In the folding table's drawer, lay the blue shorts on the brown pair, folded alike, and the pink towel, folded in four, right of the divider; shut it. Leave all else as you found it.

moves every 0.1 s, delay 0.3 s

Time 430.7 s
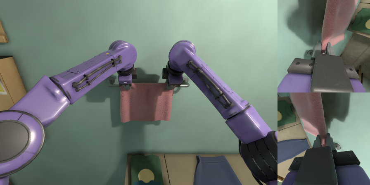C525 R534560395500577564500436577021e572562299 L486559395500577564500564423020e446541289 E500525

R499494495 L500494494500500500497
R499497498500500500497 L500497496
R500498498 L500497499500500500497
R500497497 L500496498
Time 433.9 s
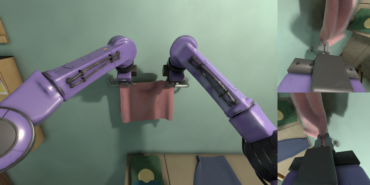C525 R534556392500577564500436577015e573560299 L486556392500576565500565424006e445538288 E500525

hold
hold
R500500500500500500493 L500501500500500500490
R500500500500500500493
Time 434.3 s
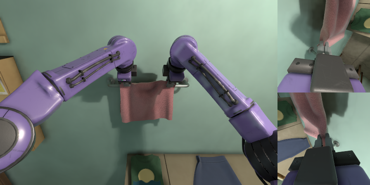C525 R534556392500577564500436577015e573560299 L486556392500576565500565424006e445538288 E500525

hold
hold
R500500500 L500500500
R500497498 L500497498
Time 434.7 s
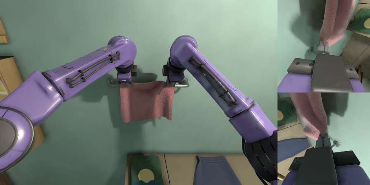C525 R534555392500576564500436576007e573560299 L486556392500576565500565424005e445538288 E500525

R500494495 L500494496
R500491492 L500491492
R500488490 L500488490
R501486488 L500485487
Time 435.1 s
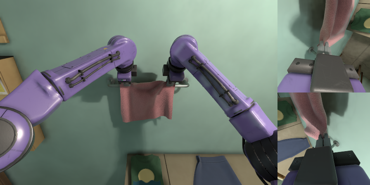C525 R534555392500577564500436577007e573560299 L486555391500576565500565424005e445537287 E500525

R500485487 L500485487
R500489490 L500489491
hold
L500499499
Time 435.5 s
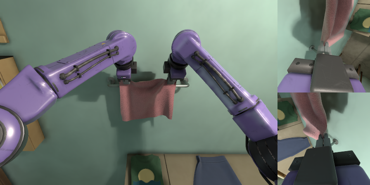C525 R534550388500577564500436577007e574558298 L486550388500576565500565424005e443535285 E500525

hold
hold
hold
hold
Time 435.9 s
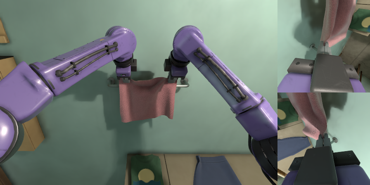C525 R534549387500577564500436577007e574557297 L486549387500576564500564424005e443534284 E500525

hold
hold
hold
hold
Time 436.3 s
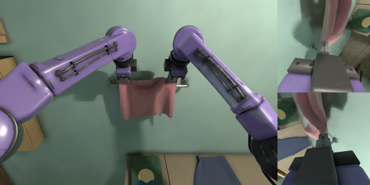C525 R534549387500577564500436577007e574557297 L486549387500576565500565424005e443534284 E500525

hold
hold
hold
hold
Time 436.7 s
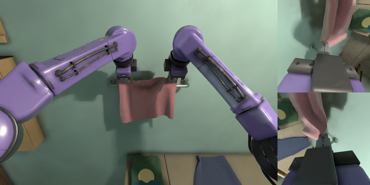C525 R534549387500577564500436577007e574557297 L486549387500576565500565424005e443534284 E500525

hold
hold
hold
hold
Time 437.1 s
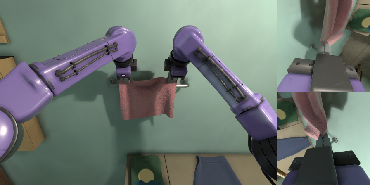C525 R534549387500577564500436577007e574557297 L486549387500576565500565424005e443534284 E500525

hold
hold
hold
hold
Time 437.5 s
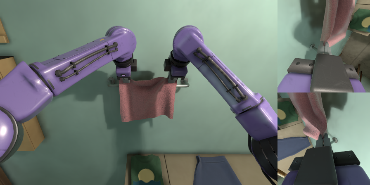C525 R534549387500577564500436577007e574557297 L486549387500576565500565424005e443534284 E500525

hold
hold
hold
hold
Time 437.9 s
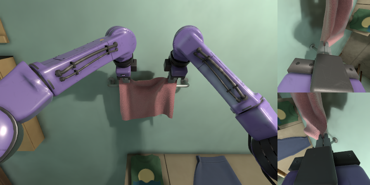C525 R534549387500577564500436577007e574557297 L486549387500576565500565424005e443534284 E500525

hold
R500498499 L500499498
R500493492 L500493491e494497497
R500487483501500500500 L499487484
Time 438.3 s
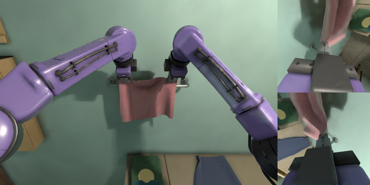C525 R534549387500577564500436577007e574557297 L486549387500576565500565424005e443534284 E500525

R500482477e510497496 L499481477501500500500
R500479474502500500500e510496496 L500480474
R501480474 L500479473501500500500
R501481475501500500500 L500481475501500500500
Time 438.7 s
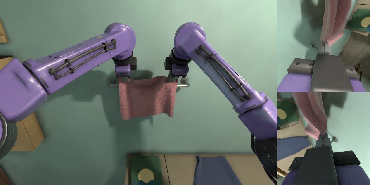C525 R534546382500576565500435576007e577556296 L486546382500576565500565424005e440531281 E500525

R501482476501500500500 L499481476
R500482476 L500483476501500500500
R500484474501500500500e509493493 L499484474
R500486473501500500500 L499486473502500500500
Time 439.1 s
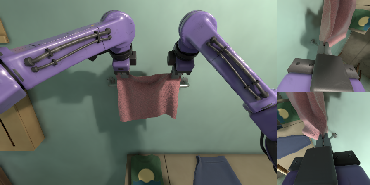C525 R534539374500575566500434575007e580553294 L486539374500575566500566425005e436526276 E500525

R500490471502500500500 L500490471
R500493471 L500493471502500500500
R500496470501500500500 L500496470
R500497470501500500500e516496491 L500497469502500500500
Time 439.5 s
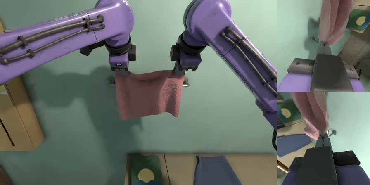C525 R534534365500574568500432574007e584551292 L486534365500574568500568426005e432522269 E500525

R500497469502500500500e516496490 L500497469e484493481
R500497469e515496490 L500497469502500500500e482496485
R500498469501500500500e515494488 L499498470e481500490
R500499470501500500500e514494488 L500499470501500500500e481501492
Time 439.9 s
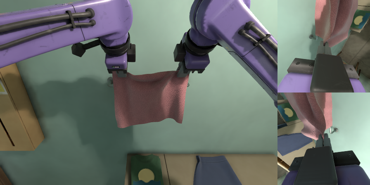C525 R534533354500572569500431572007e590549288 L486533354500572569500569428005e427518261 E500525

R500504471 L500503471501500500500e481503495
R500507472 L500507472e481504496
R500511473 L500511473e481505498
R500514473 L500514474e482506500
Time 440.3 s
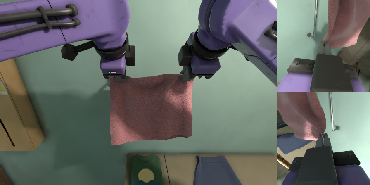C525 R534532344500571571499429571007e595547284 L486532343500571570500570429005e420518258 E500525

R500516474 L500516474e482507501
R500517474 L500517475e483508502
R500518476 L500518476e485508504
R500520479 L500520479e486509506
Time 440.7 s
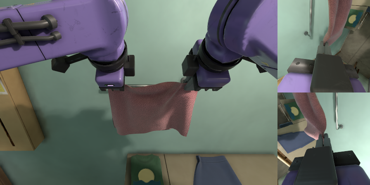C525 R534537334500571571500429571007e601547280 L486537334500571571500571429005e414520258 E500525

R500523483 L500523483e487510509
R500526487 L500526487e489509507
R500528490 L500528490e491507504
R500529492 L500529492e492505501
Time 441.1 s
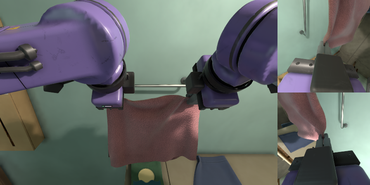C525 R534544327500571571500429571007e605549277 L486544326500571571500571429005e409523260 E500525

R500529492500500500500 L500530492e493504501
R500529491 L500530491e494503501
R500529491 L500529491e495503502
R500528492 L500528492e496503502
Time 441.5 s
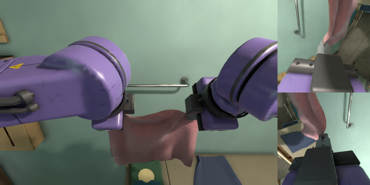C525 R534554323500571571500429571007e609553276 L486554323500571571500571429005e406525261 E500525

R500520495 L500519495
R500510497 L500510497
hold
hold
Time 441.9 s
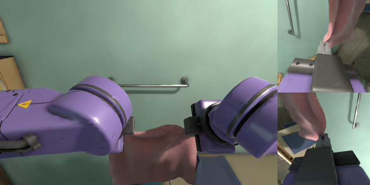C525 R534563321500571571500429571007e612557276 L486563320500571570500570429005e404526262 E500525

hold
L499499500501500500500
hold
hold
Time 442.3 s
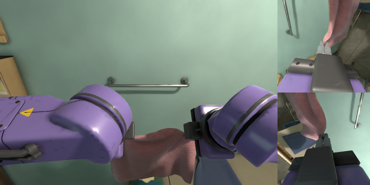C525 R534564320500571571500429571007e612557276 L486564320500571570500570429005e404526262 E500525

L500500500
hold
hold
hold
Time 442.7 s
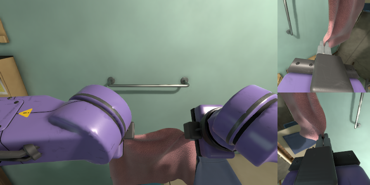C525 R534564320500571571500429571007e612557276 L485564320500571571500571429005e404526261 E500525

hold
hold
hold
B500500499
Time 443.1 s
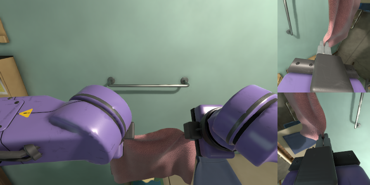C525 R534564320500571571500429571007e612557276 L486564320500571571500571429005e404526261 E500525

B497500492
B492500480
L501499499 B487500465
R502499496 B483501452
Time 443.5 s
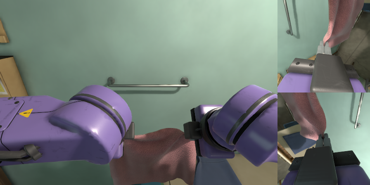C525 R534564320500571571500429571007e612557276 L486564320500571571500571429005e404526261 E500525

R503499496 L503498496 B479501441
B475502433
L501499499 B473502427
R500499499 L500500499 B472502423
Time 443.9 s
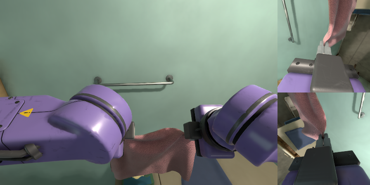C525 R535564320500571571500429571007e612557275 L486564320500571571500571429005e404526261 E500525

B471502423
R500499499500501500500 L500500499500501500500 B471502424
B473502428
B476502435
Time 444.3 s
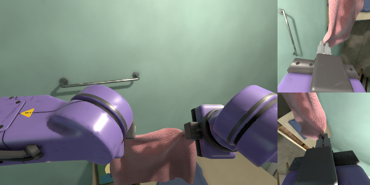C525 R535564320500571571500429571007e612557275 L486564320500571571500571429005e404526261 E500525

R498500501 L498500501 B479501444
B483501455
R497501502 B488501467
B493501480
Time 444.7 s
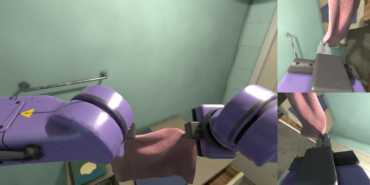C525 R535564320500571571500429571007e612557276 L486564320500571571500571429005e404526262 E500525

L498501501 B498500492
R498500502 B500500493
R498500502 B500500485
B500500474
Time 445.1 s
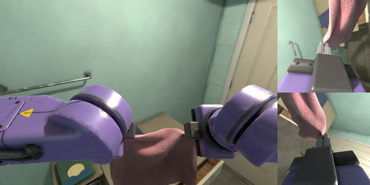C525 R535564320500571571500429571007e612557276 L486564320500571571500571429005e404526262 E500525

R502500498 L502499499 B500500465
B500500457
R503500499 B500500449
B500500442
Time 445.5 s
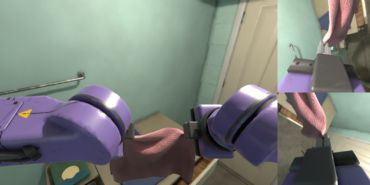C525 R534564320500571571500429571007e612557276 L486564320501571571500571429005e404526261 E500525

L500500500 B500500436
B500500430
B500500425
B500500421
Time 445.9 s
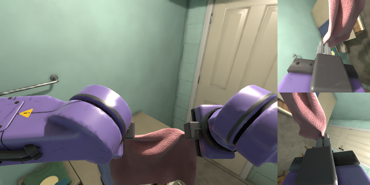C525 R535564320500571571500429571007e612557275 L486564320500571571500571429005e404526261 E500525

B500500418
R501500500 B500500415
B500500414
B500500414
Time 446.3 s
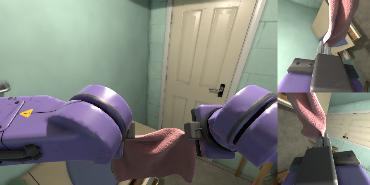C525 R535564320500571571500429571007e612557275 L486564320500571571500571429005e404526261 E500525

B500500416
B500501417
B500501421
B500501425
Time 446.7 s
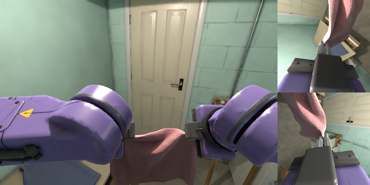C525 R535564320500571571500429571007e612557275 L486564320500571571500571429005e404526261 E500525

B501501430
B501501435
B500501442
R499500500 B500501450
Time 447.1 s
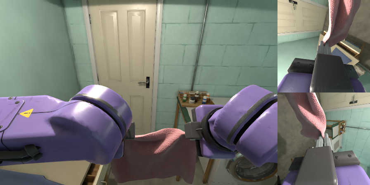C525 R535564320500571571500429571007e612557275 L486564320500571571500571429005e404526262 E500525

B500501458
R498499499 B500501466
B500501475
L498500500 B500501485
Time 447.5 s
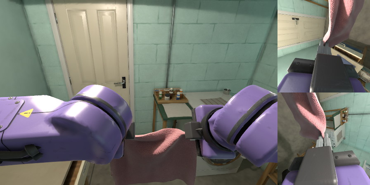C525 R535564320500571571500429571007e612557276 L486564320500571571500571429005e404526262 E500525

R498500501 B501501494
B504501499
B512501501
B520501499
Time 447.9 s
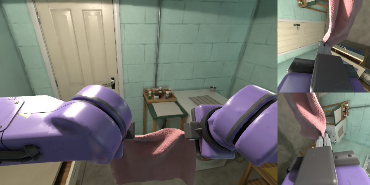C525 R534564320500571571500429571007e612557276 L486564320500571571500571429005e404526262 E500525

B529500496
B536500493
B544500493
B550500494
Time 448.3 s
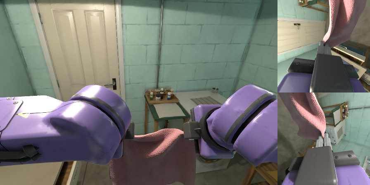C525 R534564321500571571500429571007e612557277 L486564320500570571500571430005e404527263 E500525

R500500501500499500500 B556499493
B561499494
B566499495
B570499497
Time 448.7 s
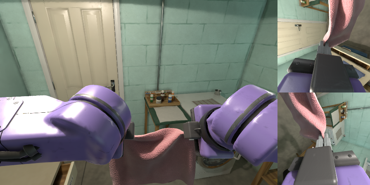C525 R534564321500571571500429571007e612557276 L486564320500571571500571429005e404526262 E500525

B572499497
B573499498
B574499498
B574499499
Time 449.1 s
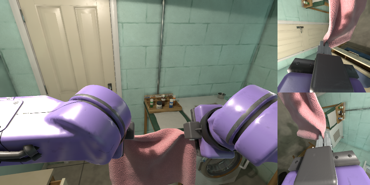C525 R534564321500571571499429571007e612557276 L486564320500571571500571429005e404526261 E500525

B573499499
B570499500
B567499501
B562499502
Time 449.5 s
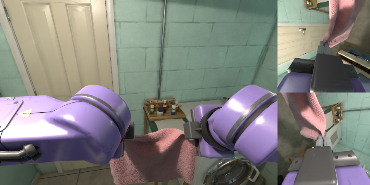C525 R534564321500571571499429571007e612557276 L486564320500571571500571429005e404526261 E500525

B557499502
B551499502
R500499497 B545499502
B538499502
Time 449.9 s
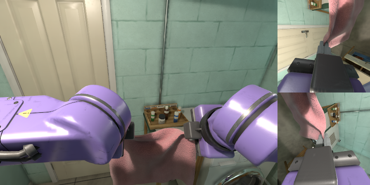C525 R534564320500571571499429571007e612557275 L486564320500571571500571429005e404526261 E500525

B530499502
B521499502
B513499502
B505499502
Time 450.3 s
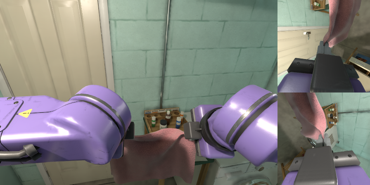C525 R534564320500571571499429571007e612557273 L486564320500571571500571429005e404526259 E500525

B501499505
B501499510
B502499517
B503500526
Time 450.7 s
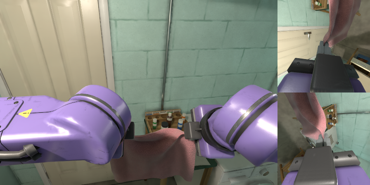C525 R534564320500571571499429571007e612557275 L486564320500571571500571429005e404526261 E500525

B503500535
R498500501 L498500500 B504500543
B505500549
L498499498500499500500 B506500555
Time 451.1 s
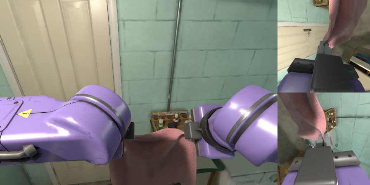C525 R534564320499571571499429571007e612557275 L486564320500571571500571429005e404526261 E500525

B507500562
B507500568
B508500573
B508500577
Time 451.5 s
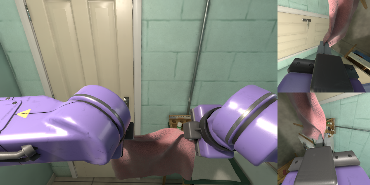C525 R534564321500571571500429571007e612557276 L485564320500571571500571429005e404526261 E500525

R498499499 B508500581
L498500499 B508500585
B509500587
B510500589
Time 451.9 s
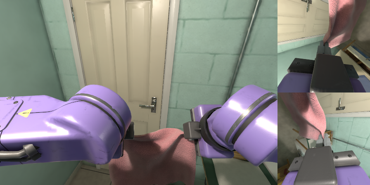C525 R534564321500571571500429571007e614557272 L485564320500571571500571429005e405526263 E500525

B510500590
B509500590
B509500590
B509500588
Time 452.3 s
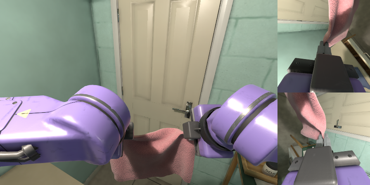C525 R534564321500571571500429571007e612557276 L485564320500571571500571429005e404526261 E500525

B509500586
B509500583
B509500580
B508500576
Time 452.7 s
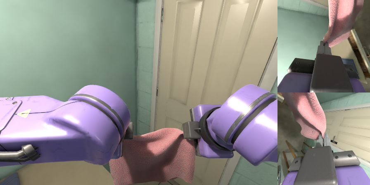C525 R534564321500571571500429571007e612557276 L485564320500571571500571429005e404526261 E500525

B507500571
L500499499 B507500565
B507500558
B506500552
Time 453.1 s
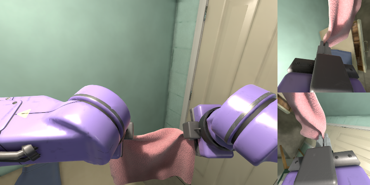C525 R534564321500571571500429571007e613557273 L485564320500571571500571429005e405526263 E500525

B505500545
R501500500 L501500500 B504500537
R501500499 B503500529
L501500499 B503499521
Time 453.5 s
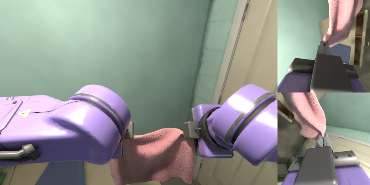C525 R534564321500571571500429571007e612557276 L485564320500571571500571429005e404526261 E500525

B502499513
R502500499 L502500500
hold
hold
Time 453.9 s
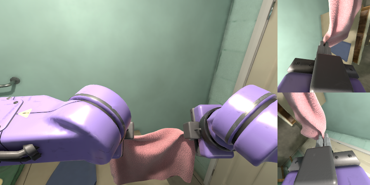C525 R534564321500571571499429571007e612557276 L485564320500571571500571429005e404526261 E500525

hold
hold
hold
B500500500
